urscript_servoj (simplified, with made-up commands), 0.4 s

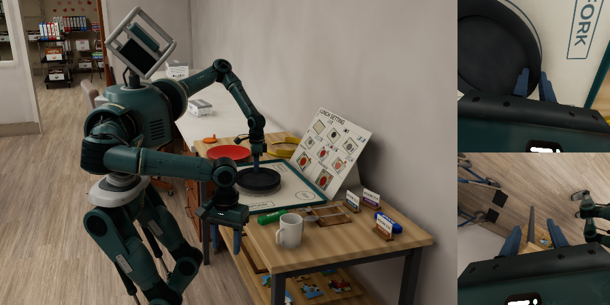R joints 113 66 -121 87 -80 80 -61, 473 -439 952, 0 0 -100, -98 21 0, 50. L joints -57 123 25 110 99 -48 -127, 401 337 846, 2 -6 -100, -25 97 -6, 20. Torso joints 387. Base. Camera 723 -1342 1562, -24 91 -35, 97 25 -1
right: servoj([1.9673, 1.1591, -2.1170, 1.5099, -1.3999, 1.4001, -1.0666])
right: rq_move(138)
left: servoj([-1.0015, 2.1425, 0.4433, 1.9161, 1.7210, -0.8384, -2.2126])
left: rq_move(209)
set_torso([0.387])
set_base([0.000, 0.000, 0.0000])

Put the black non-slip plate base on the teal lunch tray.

left: servoj([-1.0046, 2.1398, 0.4299, 1.9187, 1.7220, -0.8086, -2.2189])
left: rq_move(255)
